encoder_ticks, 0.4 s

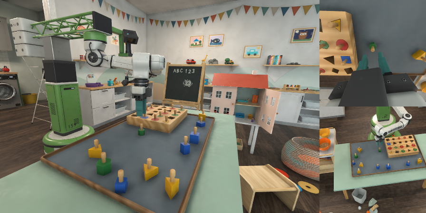R joints -24 80 84 88 -80 -96 -75, 803 -190 860, 0 0 -100, 21 -98 0, 32. Torso joints 320. Base. Camera 1152 -730 1050, -41 88 -24, 90 43 3
1775,2956,3005,3051,1142,958,1195,32,320,0,0,2048

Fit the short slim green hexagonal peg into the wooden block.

1774,2952,3005,3054,1148,963,1183,32,321,0,0,2048
